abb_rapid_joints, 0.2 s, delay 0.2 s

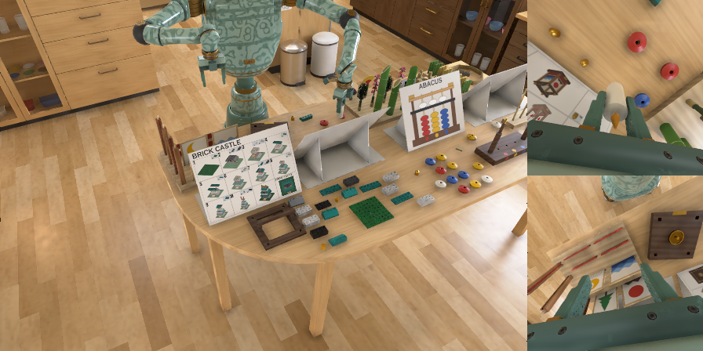R joints 87 50 -83 118 124 -114 104, 404 -209 333, 1 0 -100, -1 100 0, 75. L joints 71 52 -91 78 104 -82 95, 490 366 150, 0 0 -100, -68 74 0, 29. Torso joints 427. Base. Camera 1932 -337 1209, -71 16 -69, 23 97 -2
T_ROB_R: MoveAbsJ [86.9,50.3,-83.3,117.6,124.2,-113.9,104.0], vmax, fine, tool0;
T_ROB_R: g_MoveTo 75.0;
T_ROB_L: MoveAbsJ [71.5,51.8,-91.3,78.4,103.7,-82.1,94.6], vmax, fine, tool0;
T_ROB_L: g_MoveTo 28.7;
Set_torso [426.8];
Set_base [0.0,0.0,0.0];

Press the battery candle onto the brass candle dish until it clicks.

T_ROB_R: MoveAbsJ [87.0,50.3,-83.3,117.6,124.2,-113.9,104.1], vmax, fine, tool0;
T_ROB_L: MoveAbsJ [74.3,47.4,-93.1,89.6,102.2,-86.7,111.9], vmax, fine, tool0;
T_ROB_L: g_MoveTo 18.8;
Set_base [0.1,0.1,0.0];
